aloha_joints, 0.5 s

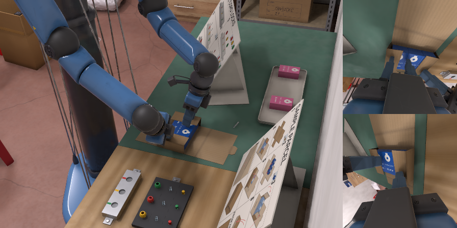R joints -22 23 46 35 -81 -26, 420 62 49, -36 46 -81, 50 -63 -59, 0. L joints -1 1 82 13 -92 37, 398 162 50, -16 -23 -96, 61 -79 8, 32. Torso joints 837. Base. Camera 1336 -427 1012, -67 37 -65, 53 84 -6
[-0.010, 0.016, 1.435, 0.229, -1.612, 0.646, 0.34, -0.392, 0.398, 0.795, 0.611, -1.419, -0.445, 0.00, 0.837, 0.000, 0.000, 0.000]

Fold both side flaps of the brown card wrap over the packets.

[-0.062, 0.056, 1.394, 0.234, -1.601, 0.693, 0.92, -0.393, 0.399, 0.794, 0.609, -1.418, -0.444, 0.00, 0.837, 0.000, 0.000, 0.000]
